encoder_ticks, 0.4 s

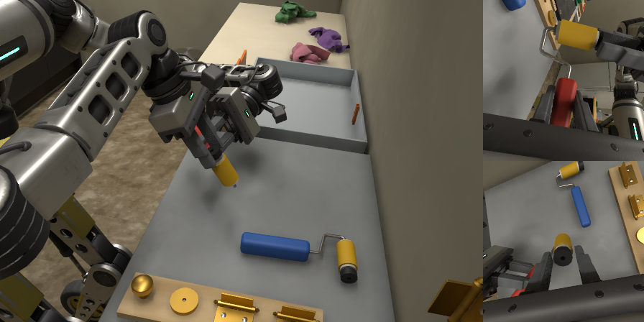R joints 88 22 -73 109 -114 96 84, 465 -17 1027, 47 12 -88, 0 -99 -13, 36. L joints 50 30 -39 79 -60 93 -6, 435 64 972, -40 -85 -33, -47 -12 88, 28. Torso joints 381. Base. Camera 587 -510 1395, -11 79 -60, 98 19 7
3052,2300,1213,3286,752,3136,3000,36,2613,2385,1602,2947,1365,3105,1980,28,381,0,0,2048

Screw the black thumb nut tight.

3110,2315,1147,3292,786,3081,2435,36,2613,2385,1603,2947,1366,3105,1980,0,381,0,0,2048
